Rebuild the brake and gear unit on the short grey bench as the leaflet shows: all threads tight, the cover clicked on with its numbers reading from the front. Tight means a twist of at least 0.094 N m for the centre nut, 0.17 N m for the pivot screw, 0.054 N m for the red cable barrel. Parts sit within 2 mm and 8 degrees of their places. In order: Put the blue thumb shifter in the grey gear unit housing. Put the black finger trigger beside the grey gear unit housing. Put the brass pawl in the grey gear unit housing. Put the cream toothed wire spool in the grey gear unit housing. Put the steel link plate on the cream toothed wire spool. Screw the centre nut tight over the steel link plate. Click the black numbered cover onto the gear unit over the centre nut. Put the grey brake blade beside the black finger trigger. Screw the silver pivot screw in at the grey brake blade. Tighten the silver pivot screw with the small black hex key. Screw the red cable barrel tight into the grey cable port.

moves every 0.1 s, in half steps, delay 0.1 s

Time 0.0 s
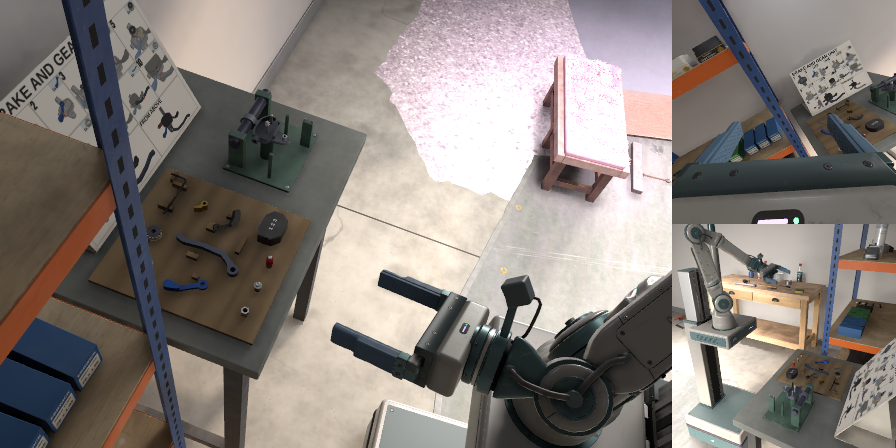C553 R525650333414520547551535579110e639595350

hold
B500500497
B500500490
B500500479
B500500466
R500500503 B500500455
B500500446
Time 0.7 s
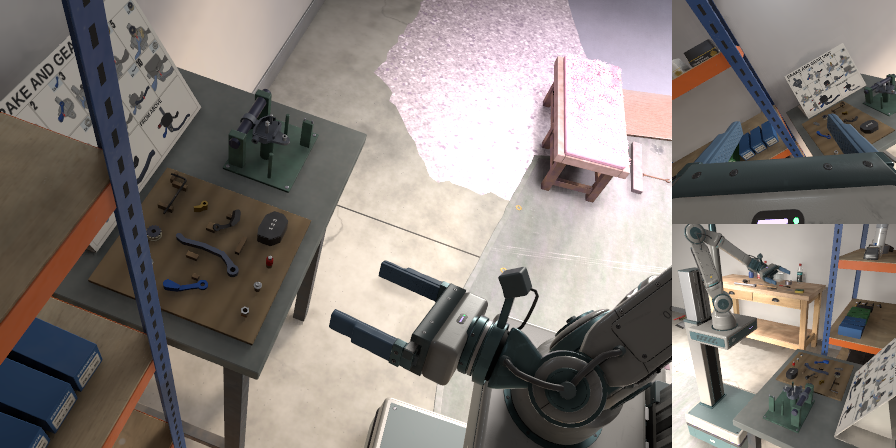C553 R525650338417520551555535576110e640595349

B500500438
B500500431
B500500424
B500500419
R501500502 B500500415
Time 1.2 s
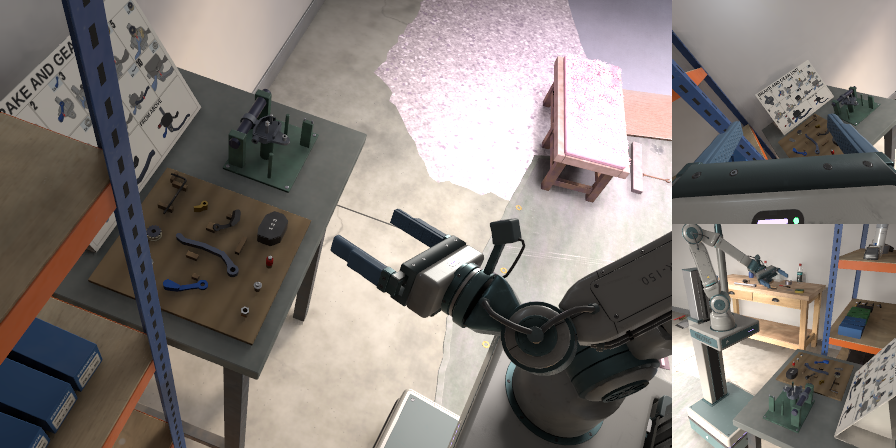C553 R529650362430520568570535562110e643595347

B500500413
B500500412
B500500413
B500500415
B500500419
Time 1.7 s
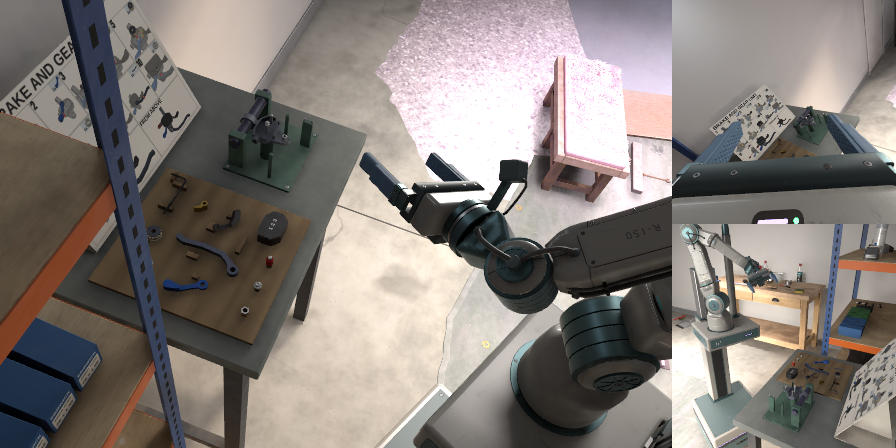C553 R541650391453520586585535539110e646595344

B500500424
B500500431
B500500438
B500500447
R499500498 B500500457
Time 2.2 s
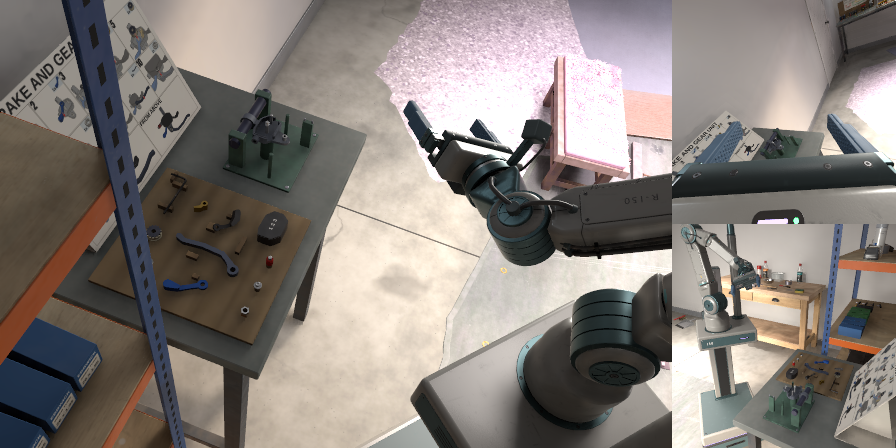C553 R559650413476520595592535516110e648595340

B500500468
B500500479
B500500490
R499500498 B507500498
B521500501
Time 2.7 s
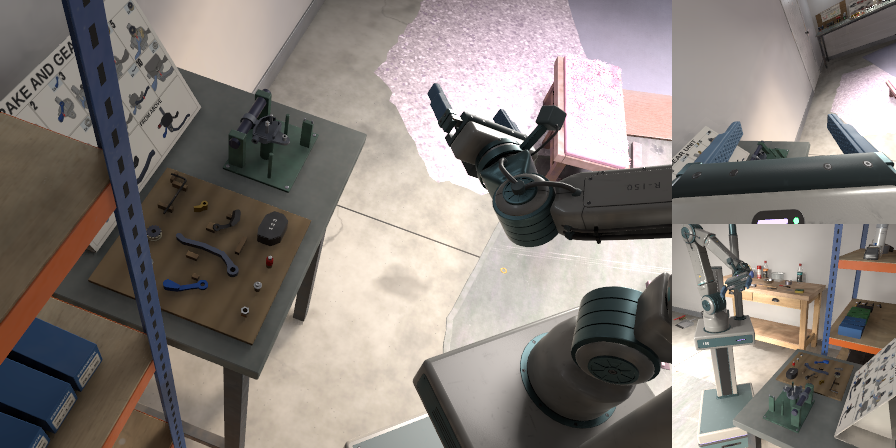C553 R567650420486520597594535506110e649595338

B538500501
R497502510 B550500500
B555500500
B551500500
B540500500
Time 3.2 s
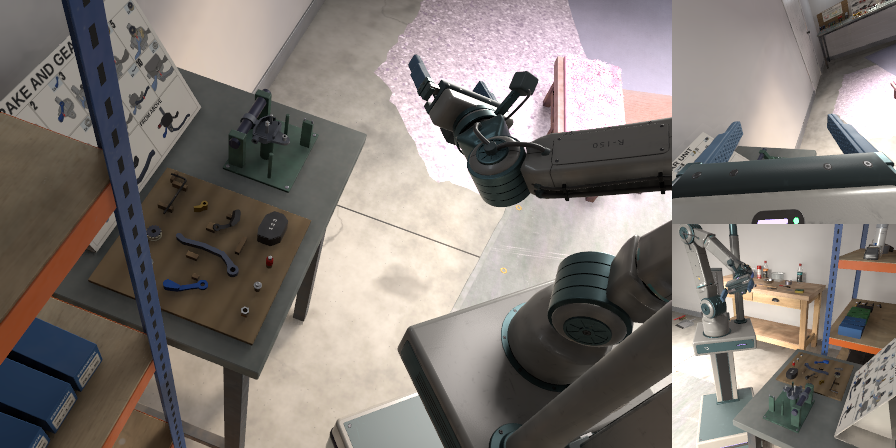C553 R560650437486520597594535506110e641595355

B524500499
B509500501
B500500507
B498500517
B499500527
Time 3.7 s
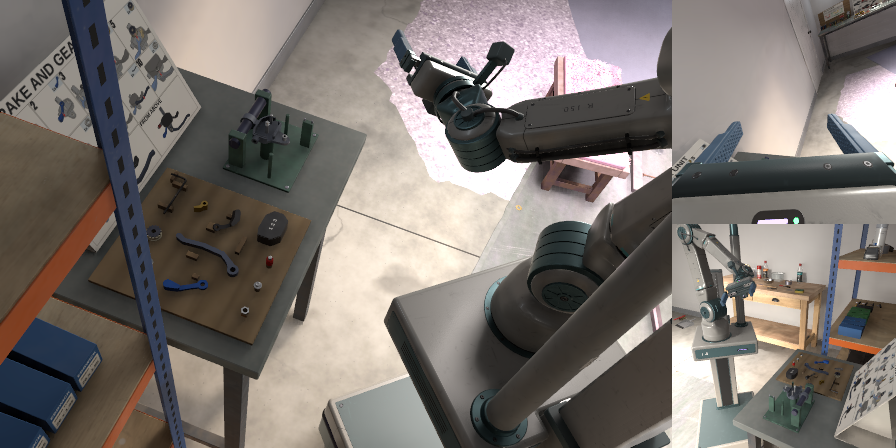C553 R555650447486520597594535506110e637595366

B500500536
R499500498 B500500544
B500500552
R499500498 B500500559
B500500565
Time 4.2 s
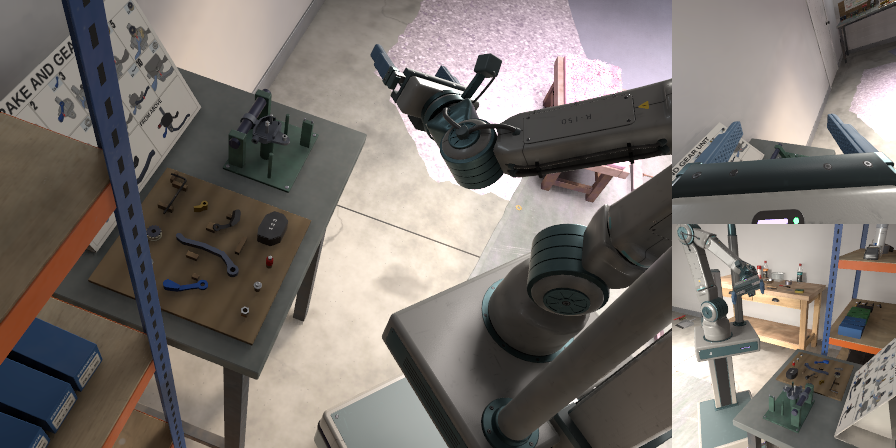C553 R545650437474520594592535518110e637595368

B500500571
B500500576
B500500581
R499500498 B500500585
B500500589
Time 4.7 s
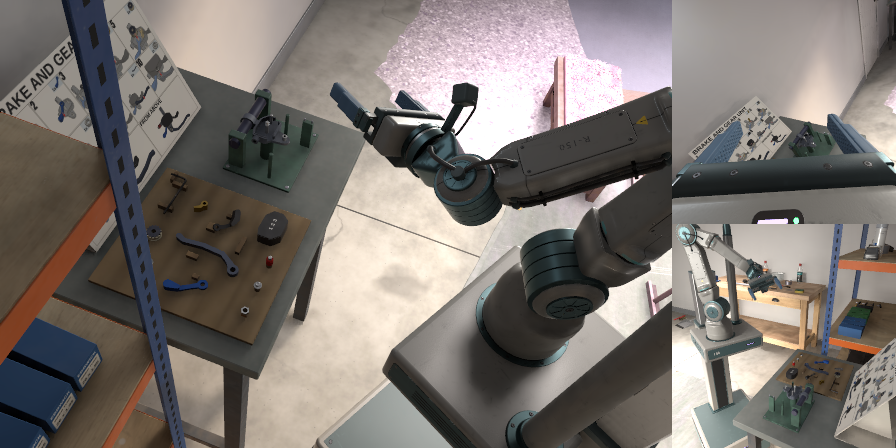C553 R527650413449520584583535543110e634595372

B500500591
B500500591
B500500591
B500500590
B500500588
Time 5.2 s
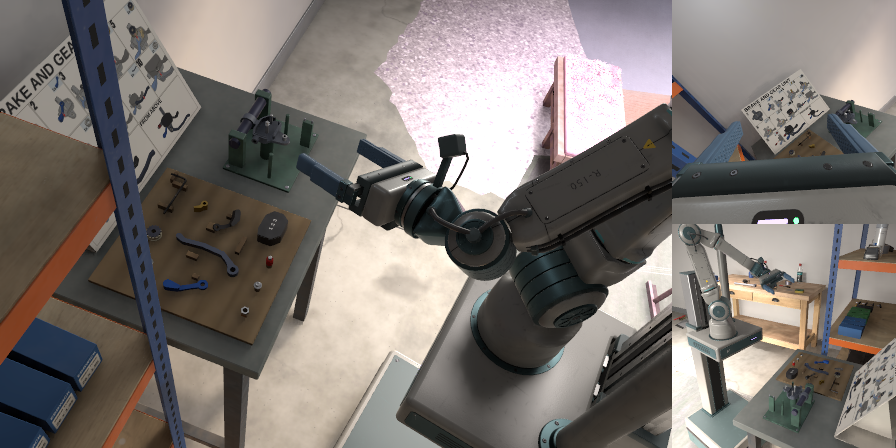C553 R517650385428520566568535564110e631595375

B500500585
B500500581
B500500577
B500500571
B500500565
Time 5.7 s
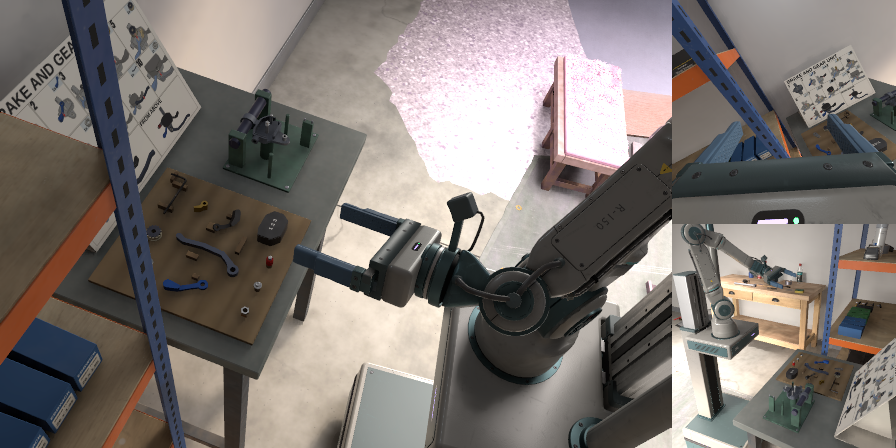C553 R515650354412520543547535581110e627595377

R500500503 B500500557
B500500550
B500500542
B500500534
B500500524
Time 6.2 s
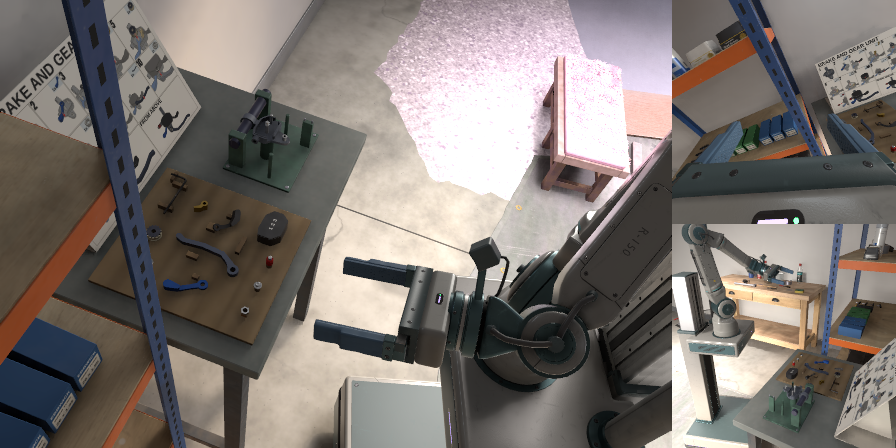C553 R518650334405520525530535589110e624595378

B500500515
R500500503
hold
hold
hold
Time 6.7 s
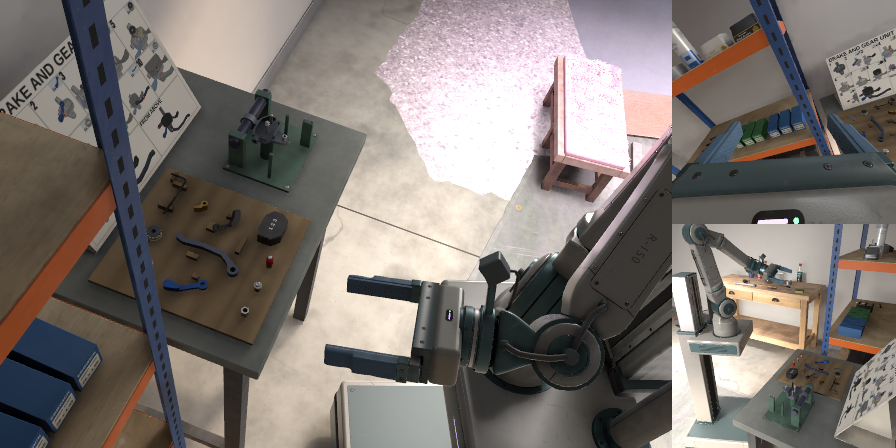C553 R520650329404520520526535590110e623595378

hold
R490516520500502493460 B500500500
R478536544501506484460
R464560572502510476460
R454574589502514469460
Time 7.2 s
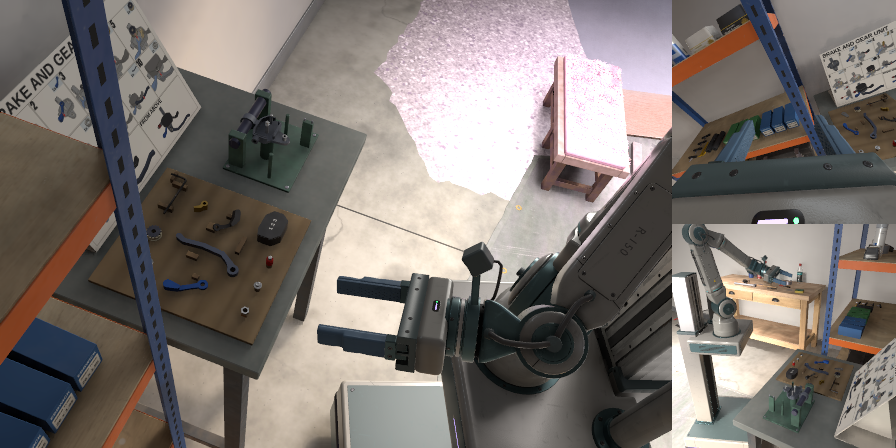C553 R517654334406526522530532590068e624595378

R450582600499516466460
R451584601496516465500
R451584601496516465500
R451582599495518464500
R450582600494518465500
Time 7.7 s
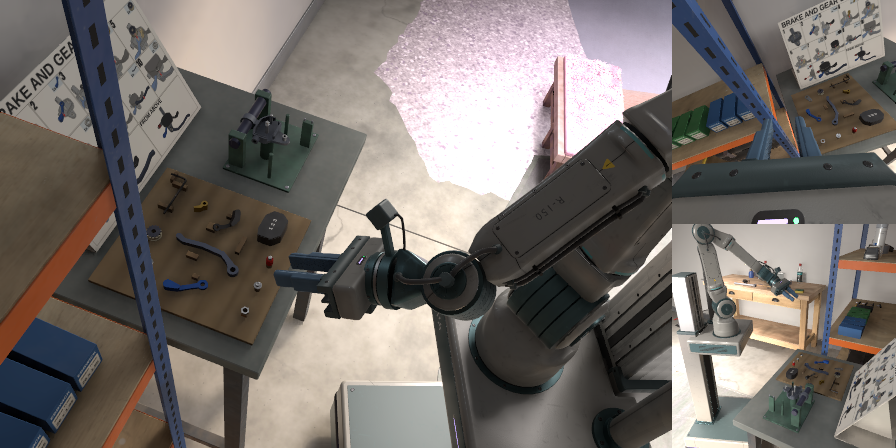C553 R504675359421552533550522584028e617593372

R451582599492518466500
R453580600490520467500
R451578599489520466500
R450578597488522467500
R452578596486522468500
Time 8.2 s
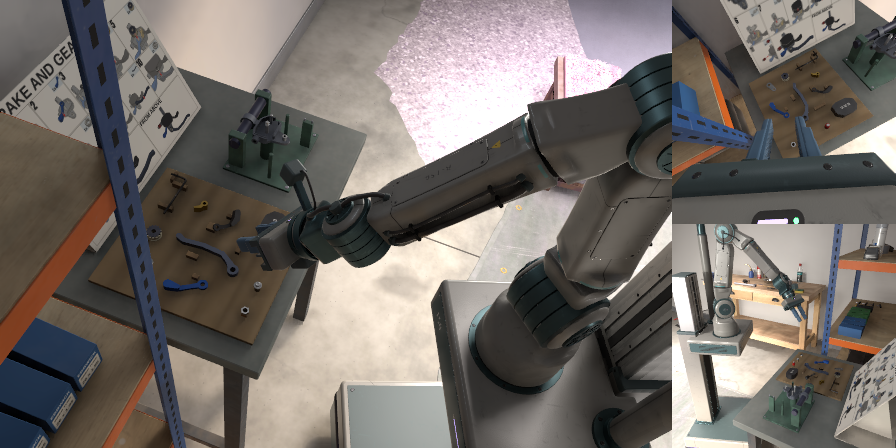C553 R491695384447575539568511573028e593593359

R453578595486522471500
R454576592484520472500
R462562576486516475500
R471546554490512483500
R488522527494508492500
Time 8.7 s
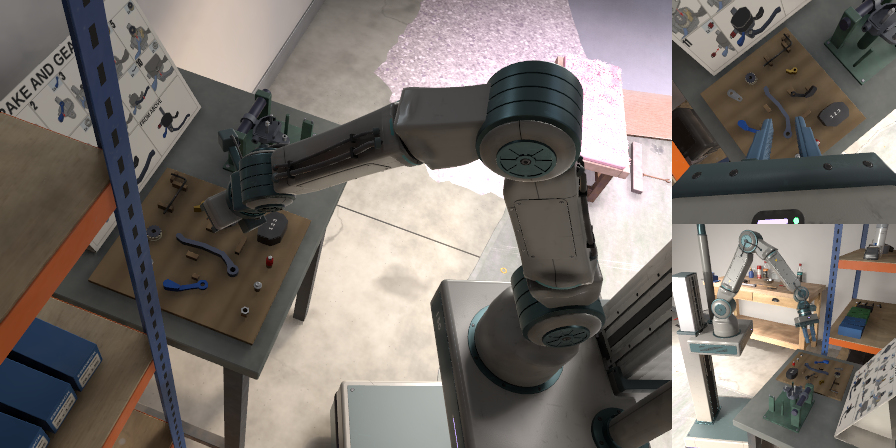C553 R480713406473589536581501559028e562603363

R496508508
R500498500500500500500
hold
hold
hold
R496500498497518500500
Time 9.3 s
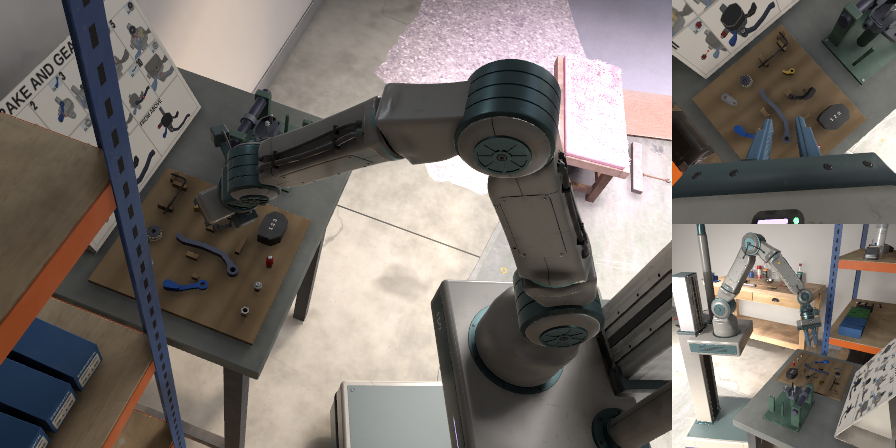C553 R479715408476591535582500557028e558606366

R492500496493540498500
R487500490489568496500
R484500485486586495500
R482498483483596498500
R481500484483596500500
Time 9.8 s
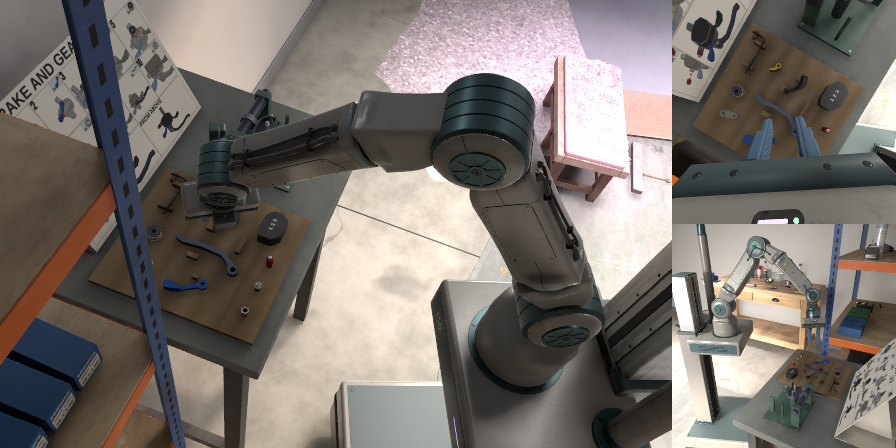C553 R477715406493594535598500519028e550610364

R482500486482596503500
R481500484483596508500
R480502483484598512500
R478510481485596514500
R470534473488596514500
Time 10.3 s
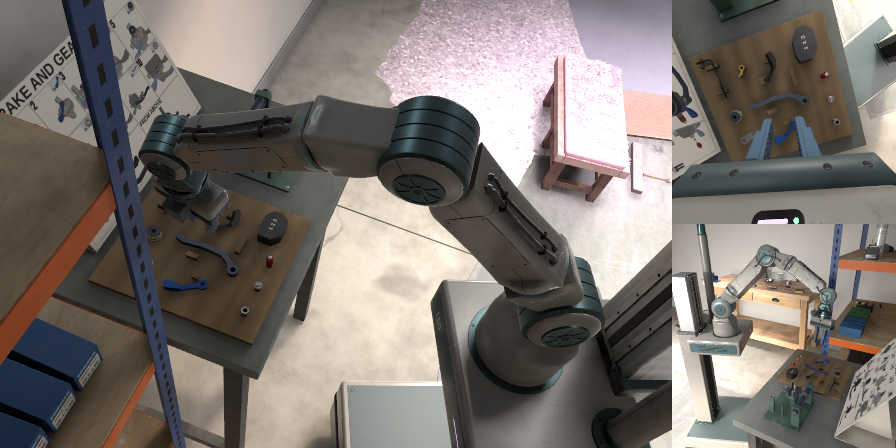C553 R472715402512598516579500439028e540620365

R456558465490594517500
R448580457493588518500e457548480
R446586455496578518500
R454576462498562514500
R465556474498546511500
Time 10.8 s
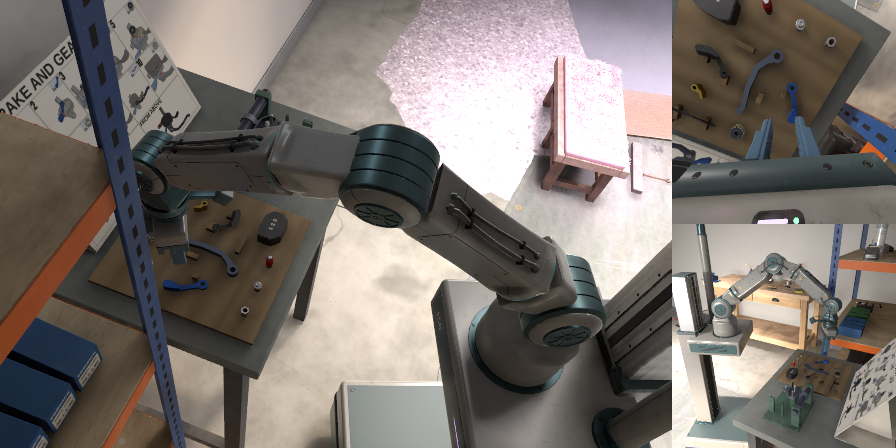C553 R461730393505600500513499401028e530630362

R483530488500524507500
R494510495
hold
R500500500500500500500
hold
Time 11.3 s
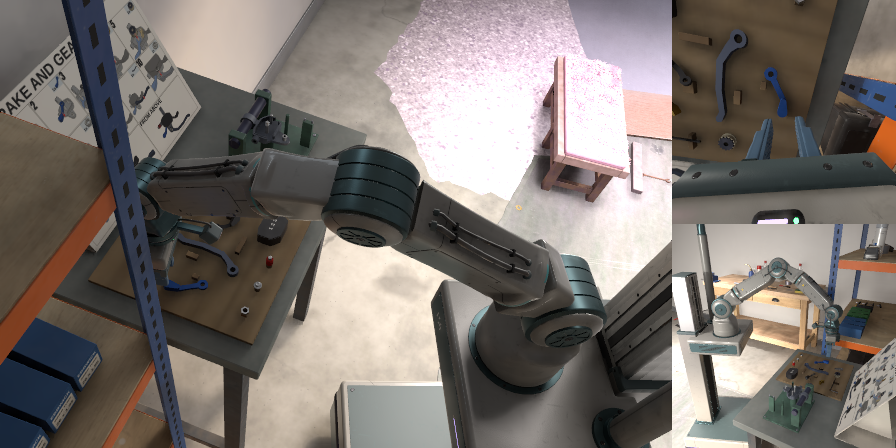C553 R457737390500600499492499400028e527634360

R500500500
R504514502
R510540507500502500500
R512554509
R506546505
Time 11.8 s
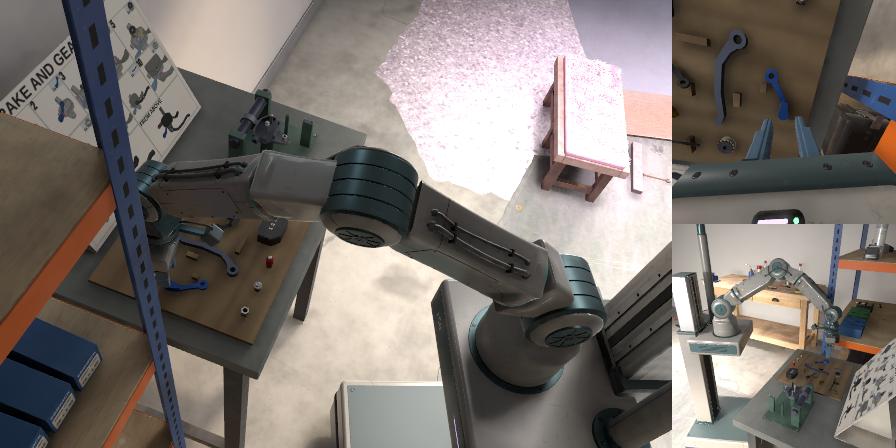C553 R458741390500600499491499400028e526636360

R502528503
R501514502
hold
hold
R500498500500500500472
hold
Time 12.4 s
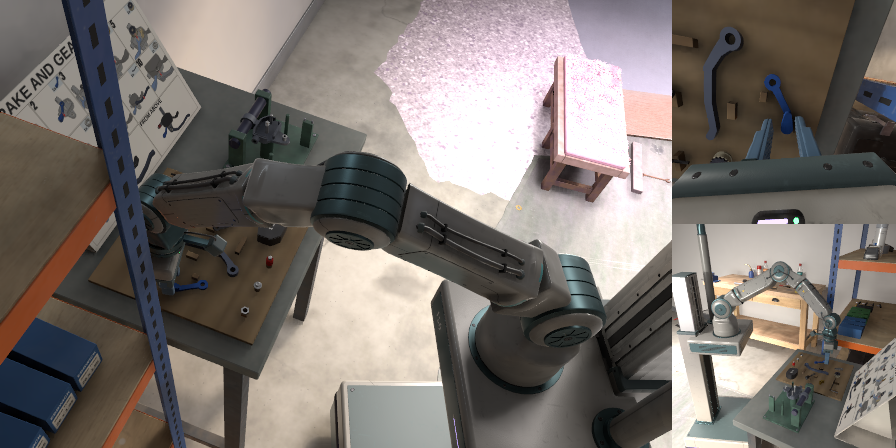C553 R458748391500600499491499400028e524639361

hold
hold
R500498500
R500486500
R500472500
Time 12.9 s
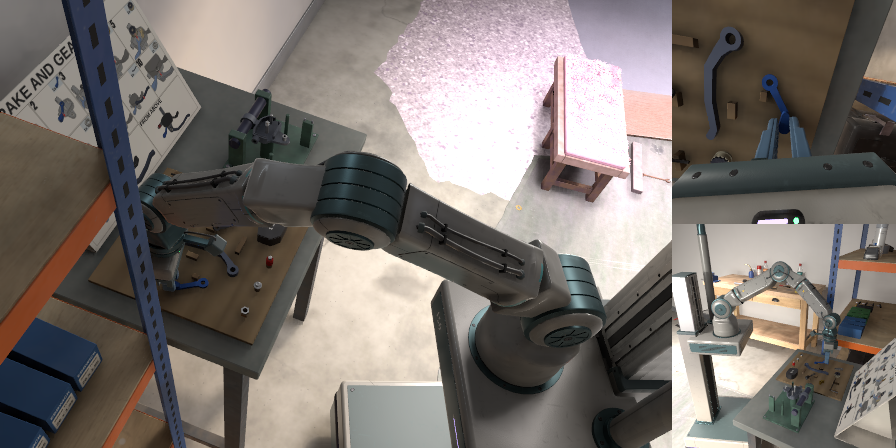C553 R458748391500600499491499400014e525638361

R501462502
R501464502
R500478500
hold
R500500500
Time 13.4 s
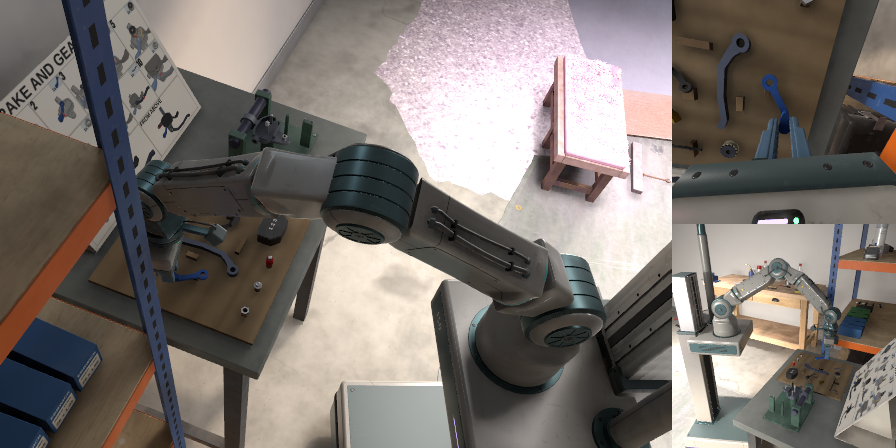C553 R458740391500600499491499400014e527635361

R500500500
hold
R507496510500494500500
R520490530500478500500
R535478561500458500500
R550468587499440498500
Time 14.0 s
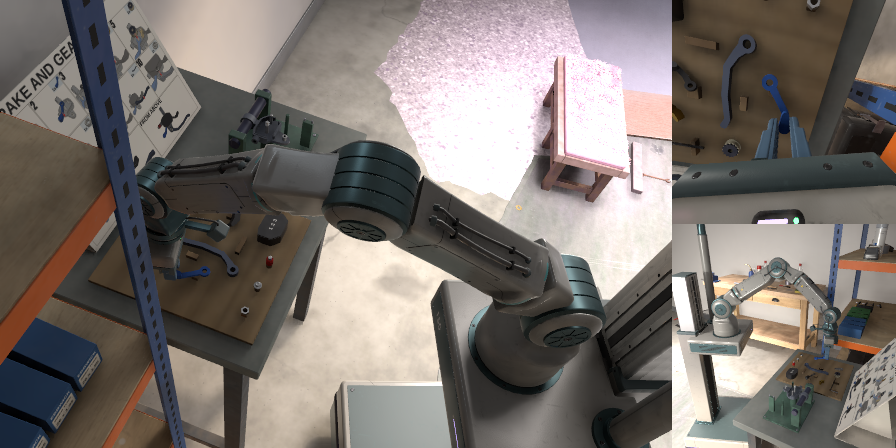C553 R460740393500600499497499400014e528633362

R561464602499428498500
R565464607499424498500e541464569
R566462608499422498500e543468568
R565462607499422498500e545472566
R565462607499422498500
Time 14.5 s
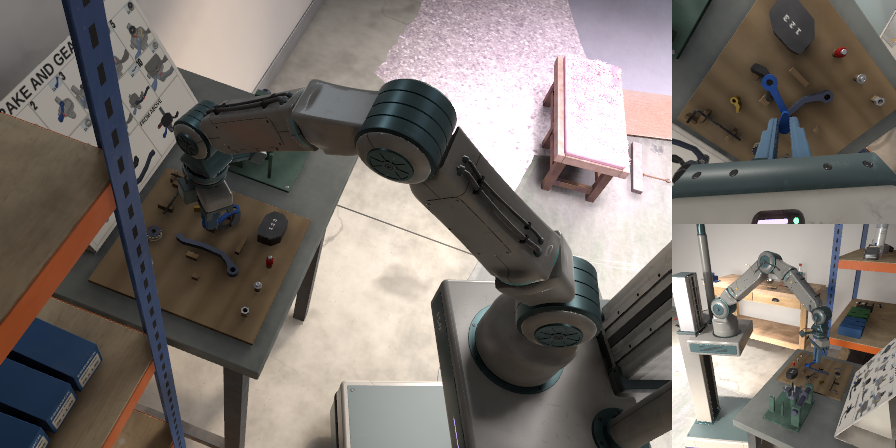C553 R474731418500600499554499416014e537624379

R565464607499424498500
R565464607500424500500
R563462605500422500500
R560470600500426500500
R551486589500436500500
